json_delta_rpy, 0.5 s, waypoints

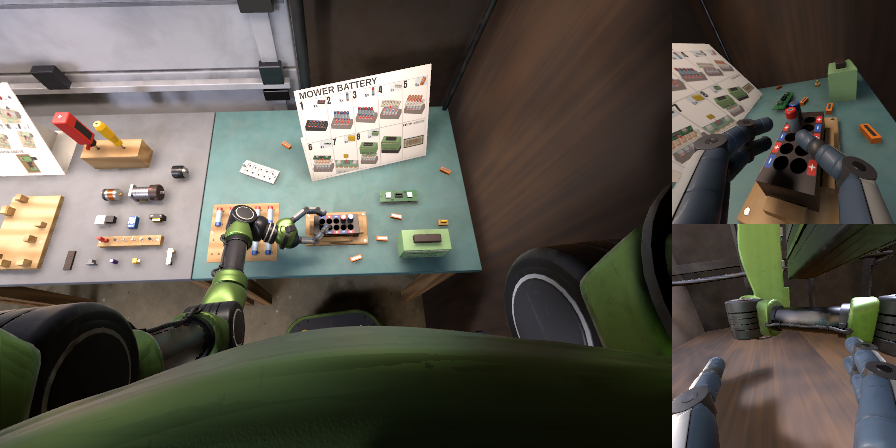R -1 -227 1275, -13 -2 99, -99 3 -13, 126, tips 0 -75 146, 12 74 147, -12 74 147. L 438 -9 942, 30 -94 -17, -91 -23 -35, 24, tips 0 21 145, 12 -20 147, -12 -20 146. Base. Head -7 68. Camera 87 -7 1794, 37 -4 -93, -12 -99 0

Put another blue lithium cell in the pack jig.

{"right": {"position": {"x": 0.1, "y": 0.1, "z": 0.0}, "thumb": {"thumb_x": 0.0, "thumb_y": 0.1, "thumb_z": 0.0}, "index": {"index_x": 0.0, "index_y": -0.1, "index_z": 0.0}, "middle": {"middle_x": 0.0, "middle_y": -0.1, "middle_z": 0.0}}, "left": {"position": {"x": 17.1, "y": 72.6, "z": -2.1}, "rotation": {"roll": 34.4, "pitch": -11.9, "yaw": -31.7}, "index": {"index_x": 0.0, "index_y": 0.5, "index_z": -0.1}, "middle": {"middle_x": 0.0, "middle_y": -0.1, "middle_z": 0.0}}, "base": {"forward": 0.1, "left": 0.0, "turn_left": 0.0}, "head": {"pan": -0.1, "tilt": -0.1}}
